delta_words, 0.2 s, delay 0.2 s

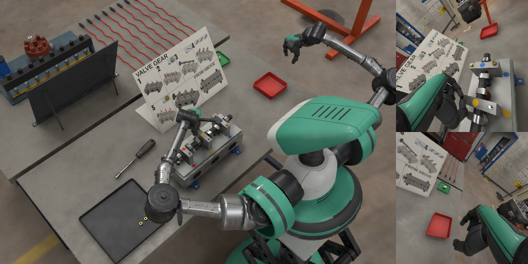R 363 1153 1266, 0 100 -1, -43 1 90, 22, tips 15 21 124, 16 72 125, 6 44 74, -10 40 66, -21 39 60. L -31 1251 964, 0 100 -1, -9 -1 -100, 0, tips 18 -35 105, 19 -56 107, 7 -45 63, -10 -42 56, -22 -42 51. Base. Camera 1404, -1 80 61, 100 2 0

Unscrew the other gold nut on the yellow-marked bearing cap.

R right 0t500500500i500500500m500500500r500500500l500500500 L right 2 near 1 ccw 46 close 1t501494497i501507496m500500500r500498499l500500500 B500500500
